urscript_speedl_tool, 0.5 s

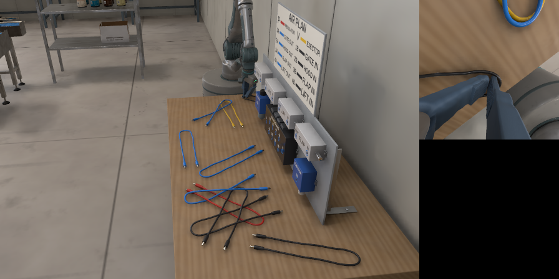R 192 850 1957, -2 98 18, -61 -16 78, 3. Base. Camera 1663, -1 50 87, 100 1 0

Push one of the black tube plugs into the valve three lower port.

speedl(in_tool([-0.001, 0.006, -0.028, 0.01, 0.00, 0.01]), a=5)
rq_move(237)
set_base([0.000, 0.000, 0.000])
